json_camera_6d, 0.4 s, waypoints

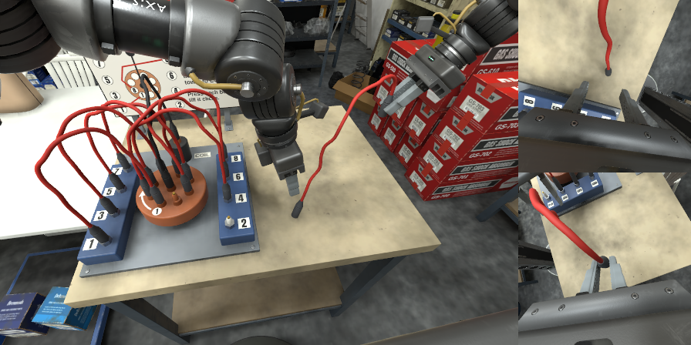R 292 -151 525, -56 55 62, 2 -73 68, 18. L 62 12 495, 24 61 75, 24 72 -66, 56. Base. Head -10 48. Camera 513, 0 -67 -74
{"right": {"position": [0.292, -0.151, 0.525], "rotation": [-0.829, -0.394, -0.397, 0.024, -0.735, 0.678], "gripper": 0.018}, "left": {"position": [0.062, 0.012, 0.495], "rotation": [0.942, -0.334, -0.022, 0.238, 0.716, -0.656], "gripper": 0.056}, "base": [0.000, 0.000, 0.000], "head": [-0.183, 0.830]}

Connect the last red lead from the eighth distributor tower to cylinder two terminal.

{"right": {"position": [0.291, -0.151, 0.525], "rotation": [-0.831, -0.390, -0.396, 0.022, -0.735, 0.677], "gripper": 0.000}, "left": {"position": [0.062, 0.011, 0.494], "rotation": [0.942, -0.336, -0.023, 0.239, 0.716, -0.656], "gripper": 0.056}, "base": [0.000, 0.000, 0.000], "head": [-0.182, 0.829]}
